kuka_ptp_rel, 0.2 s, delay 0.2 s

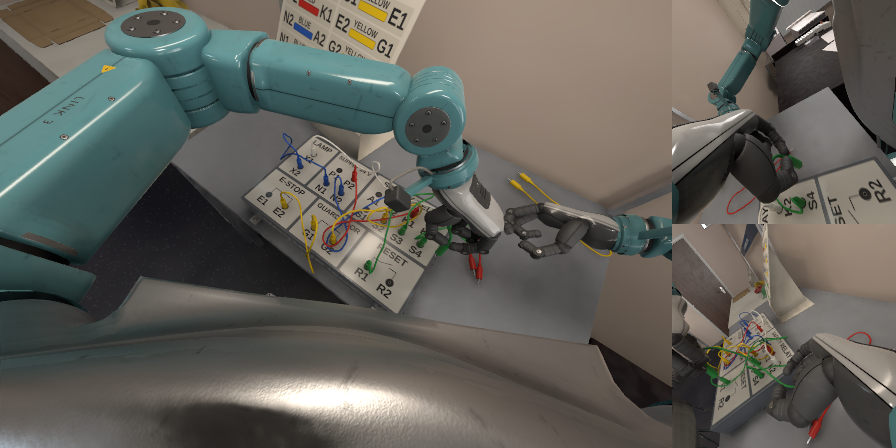R joints -18 73 7 107 133 -62 -1, 326 -291 965, -45 79 -41, 89 37 -28, 9, tips 18 30 106, 17 65 108, 7 43 74. L joints 94 2 -92 101 98 -51 -6, 282 -154 1006, -13 1 -99, 24 97 -2, 0, tips 18 -36 106, 20 -54 109, 6 -45 63. Torso joints 320. Base. Camera 125 9 1354, 44 6 -90, 14 -99 0

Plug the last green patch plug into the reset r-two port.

R: PTP_REL {A1 6.77, A2 -0.66, A3 -4.92, A4 -0.41, A5 -4.56, A6 -3.11, A7 -3.06}
R: GRIP(9.0)
L: PTP_REL {A1 -1.37, A2 2.10, A3 -1.06, A4 3.94, A5 -0.43, A6 -0.23, A7 -6.95}
L: GRIP(0.4)
